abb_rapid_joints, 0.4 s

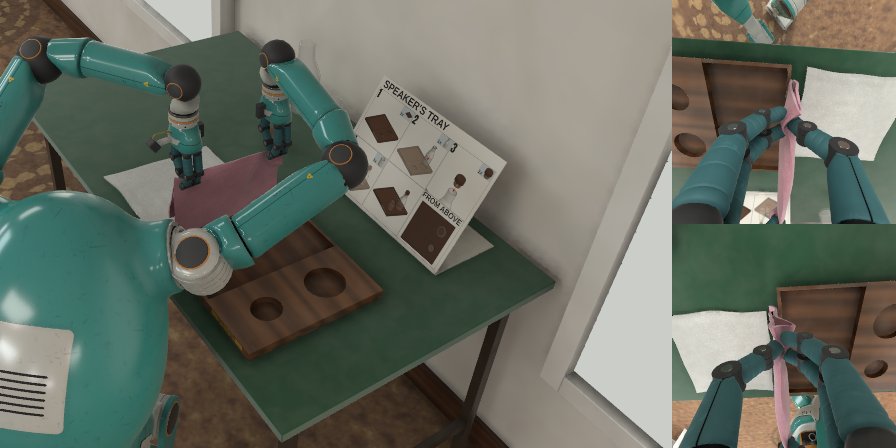R joints -28 130 87 94 -65 104 -1, 478 -301 194, 0 0 -100, -72 -69 0, 0, tips 0 -9 146, 12 4 147, -12 5 148. L joints 159 24 -78 90 -55 90 146, 326 -143 192, 0 1 -100, 71 70 0, 0, tips 0 11 146, 12 -5 147, -12 -4 147. Torso joints 275. Base. Camera -954 -539 1208, 77 4 -64, 13 -99 9
T_ROB_R: MoveAbsJ [-28.1,130.0,87.5,94.1,-64.9,103.7,-1.0], vmax, fine, tool0;
T_ROB_R: g_MoveTo 0.0;
T_ROB_R: Set_thumb [0.0,-9.4,145.9];
T_ROB_R: Set_index [11.5,3.9,146.6];
T_ROB_R: Set_middle [-11.5,4.8,147.6];
T_ROB_L: MoveAbsJ [159.2,24.4,-78.0,90.5,-55.4,89.8,145.6], vmax, fine, tool0;
T_ROB_L: g_MoveTo 0.0;
T_ROB_L: Set_thumb [0.0,11.4,145.8];
T_ROB_L: Set_index [11.5,-4.8,147.1];
T_ROB_L: Set_middle [-11.5,-3.6,147.2];
Set_torso [275.4];
Set_base [0.0,0.0,0.0];

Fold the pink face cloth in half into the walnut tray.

T_ROB_R: MoveAbsJ [-28.4,125.3,86.3,99.7,-65.4,102.0,-0.8], vmax, fine, tool0;
T_ROB_R: Set_thumb [0.0,17.8,130.0];
T_ROB_R: Set_index [11.5,-15.2,136.0];
T_ROB_R: Set_middle [-11.5,-17.8,135.2];
T_ROB_L: MoveAbsJ [159.1,21.3,-78.6,91.5,-56.1,87.1,148.6], vmax, fine, tool0;
T_ROB_L: Set_thumb [0.0,-15.4,130.6];
T_ROB_L: Set_index [11.5,15.1,136.2];
T_ROB_L: Set_middle [-11.5,18.0,135.6];
